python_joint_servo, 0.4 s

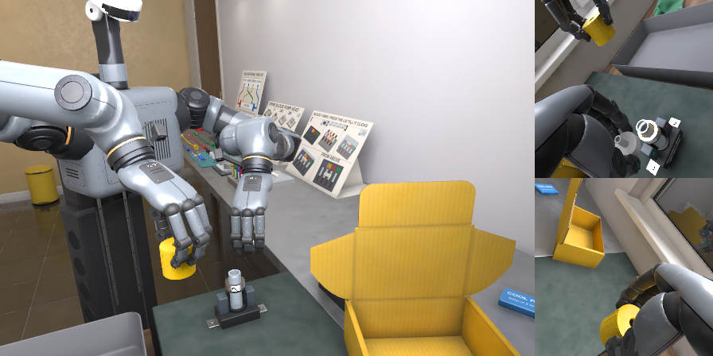R joints 126 94 -123 114 -91 49 -140, 533 -237 235, -1 0 -100, 100 6 -1, 37, tips 17 20 124, 26 71 124, 6 77 124, -14 68 121. L joints 53 42 -51 121 60 -71 19, 496 -45 150, -1 1 -100, -49 87 1, 25, tips 17 -25 124, 25 -67 125, 6 -66 124, -14 -60 121. Torso joints 663. Base. Camera 939 -558 496, -57 76 -30, 81 59 -4
right.servo_j([2.198, 1.644, -2.147, 1.992, -1.594, 0.853, -2.435])
right.gripper.move(0.037)
right.move_thumb(0.017, 0.020, 0.124)
right.move_index(0.026, 0.071, 0.124)
right.move_middle(0.006, 0.077, 0.124)
right.move_ring(-0.014, 0.068, 0.121)
left.servo_j([0.917, 0.727, -0.895, 2.112, 1.042, -1.244, 0.336])
left.gripper.move(0.025)
left.move_thumb(0.017, -0.025, 0.124)
left.move_index(0.025, -0.067, 0.125)
left.move_middle(0.006, -0.066, 0.124)
left.move_ring(-0.014, -0.060, 0.121)
torso.move(0.663)
base.move(0.000, 0.000, 0.000)

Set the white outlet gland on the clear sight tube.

right.servo_j([2.199, 1.643, -2.147, 1.993, -1.594, 0.854, -2.434])
right.gripper.move(0.022)
right.move_thumb(0.018, 0.046, 0.117)
right.move_index(0.027, 0.061, 0.122)
right.move_middle(0.005, 0.063, 0.120)
right.move_ring(-0.015, 0.067, 0.121)
left.servo_j([0.959, 0.608, -0.968, 2.013, 0.964, -1.223, 0.373])
left.gripper.move(0.009)
left.move_thumb(0.018, -0.039, 0.121)
left.move_index(0.024, -0.059, 0.123)
left.move_middle(0.006, -0.062, 0.123)
left.move_ring(-0.014, -0.061, 0.121)
